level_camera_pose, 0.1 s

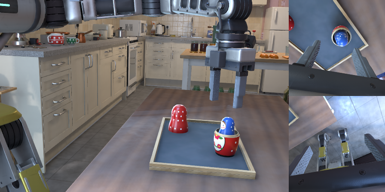R -134 -44 427, 0 100 0, -49 0 -87, 110. L 195 164 687, 1 100 0, 48 0 -88, 67. Base. Camera 1104, 1 23 97, 100 -3 0
R467489357500600500451500413110 L549541422501600500548500412067 B500500500

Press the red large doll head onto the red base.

L542539433500600500548500412067
